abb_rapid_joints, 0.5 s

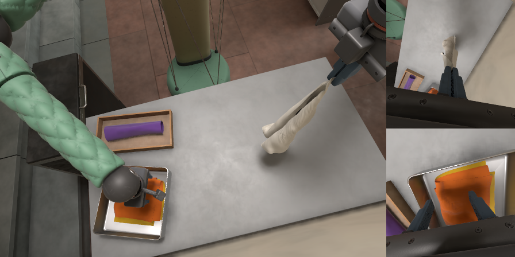R joints 96 39 -117 77 101 -69 -39, 921 -323 101, -2 1 -100, 96 -29 -2, 70. L joints 110 35 -96 86 -75 97 -28, 859 161 480, 0 0 -100, 98 18 0, 2. Torso joints 719. Base. Camera 1028 -109 830, -36 -2 -93, 21 97 -10
T_ROB_R: MoveAbsJ [95.9,39.3,-117.0,77.1,100.9,-68.9,-38.8], vmax, fine, tool0;
T_ROB_R: g_MoveTo 69.8;
T_ROB_L: MoveAbsJ [110.3,35.3,-95.7,86.4,-74.5,96.9,-28.2], vmax, fine, tool0;
T_ROB_L: g_MoveTo 1.9;
Set_torso [718.8];
Set_base [0.0,0.0,0.0];

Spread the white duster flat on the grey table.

T_ROB_R: MoveAbsJ [95.8,41.0,-114.6,79.4,102.2,-66.6,-38.8], vmax, fine, tool0;
T_ROB_R: g_MoveTo 64.8;
T_ROB_L: MoveAbsJ [110.5,35.2,-95.9,86.3,-74.3,96.9,-23.4], vmax, fine, tool0;
T_ROB_L: g_MoveTo 0.0;
